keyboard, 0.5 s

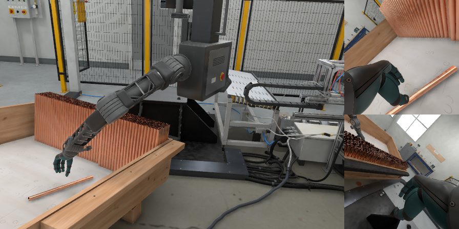R -37 495 1926, -23 97 11, -95 -20 -25, 36, tips 15 22 124, 21 72 125, 4 73 125, -12 72 122. L -527 809 1126, -11 98 -15, 75 -2 -66, 36, tips 15 -22 125, 21 -72 125, 4 -72 125, -13 -73 122. Base. Camera 1145, 2 38 93, 100 -4 0

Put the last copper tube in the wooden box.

L> d11 r114 w13 x1
